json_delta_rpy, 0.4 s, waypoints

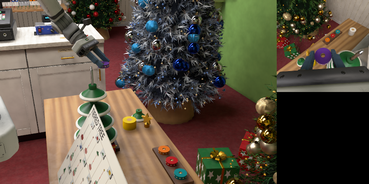R 546 71 1068, 47 -61 -64, -79 -61 0, 44. Camera 83 -911 1429, 49 77 -41, 84 -54 0

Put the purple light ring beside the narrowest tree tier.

{"arm": {"position": {"x": 63.0, "y": 48.7, "z": -127.0}, "rotation": {"roll": -0.1, "pitch": -0.1, "yaw": 10.6}, "grip": 0.31}}
